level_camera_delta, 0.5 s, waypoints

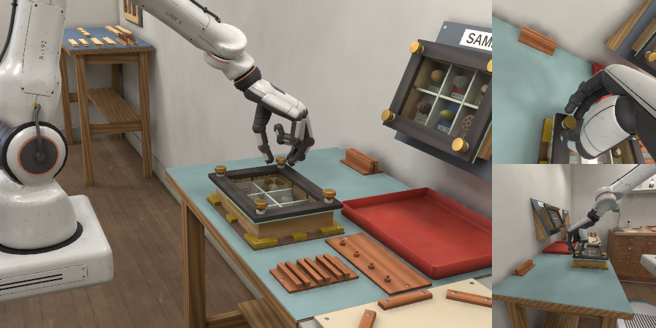R 86 460 1364, 0 100 -1, 100 0 4, 31, tips 21 41 176, 34 93 178, 9 93 178, -14 57 94, -30 56 84. Base. Camera 555, 0 33 94, 100 -1 0

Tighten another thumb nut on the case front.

R499501501500502500488t500506501i500492500m500492500r500500500l500500499 B500500500
